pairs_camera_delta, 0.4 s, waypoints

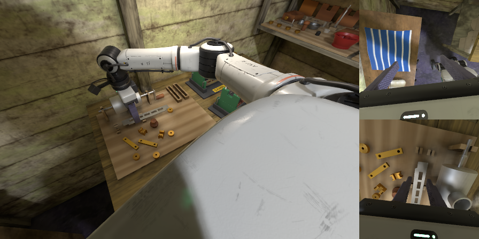R -194 -15 640, 4 63 78, -55 -64 54, 45. L -561 217 123, 0 64 77, 69 -55 46, 128. Base. Head -46 50. Camera 528, 0 -64 -77

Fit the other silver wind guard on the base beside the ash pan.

R: position x=+0 y=+10 z=+11 rotation rx=+0.0 ry=-0.1 rz=+0.0 grip=-22 | L: position x=+0 y=+0 z=+0 | base forward=+0 left=+0 turn_left=+0.0
